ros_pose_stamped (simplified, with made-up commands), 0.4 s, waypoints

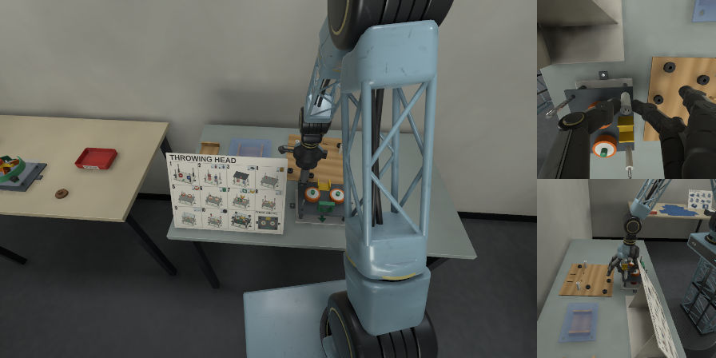R 610 -15 949, 3 0 -100, 96 -29 3, 12, tips 0 -20 175, 30 94 176, 0 16 178, -30 94 176. Base. Camera 15 194 1713, 61 -8 -79, -12 -99 0
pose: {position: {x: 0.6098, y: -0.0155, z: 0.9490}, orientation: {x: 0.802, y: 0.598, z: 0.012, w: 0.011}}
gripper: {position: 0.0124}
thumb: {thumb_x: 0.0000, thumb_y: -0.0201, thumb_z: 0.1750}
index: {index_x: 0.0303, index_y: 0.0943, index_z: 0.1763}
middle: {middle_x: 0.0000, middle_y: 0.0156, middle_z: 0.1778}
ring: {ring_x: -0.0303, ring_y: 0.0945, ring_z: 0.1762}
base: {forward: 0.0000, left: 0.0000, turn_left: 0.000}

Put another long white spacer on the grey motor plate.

pose: {position: {x: 0.6095, y: -0.0152, z: 0.9358}, orientation: {x: 0.802, y: 0.598, z: 0.014, w: 0.012}}
gripper: {position: 0.0000}
thumb: {thumb_x: 0.0000, thumb_y: -0.0148, thumb_z: 0.1727}
index: {index_x: 0.0303, index_y: 0.0948, index_z: 0.1760}
middle: {middle_x: 0.0000, middle_y: 0.0060, middle_z: 0.1734}
ring: {ring_x: -0.0303, ring_y: 0.0943, ring_z: 0.1762}
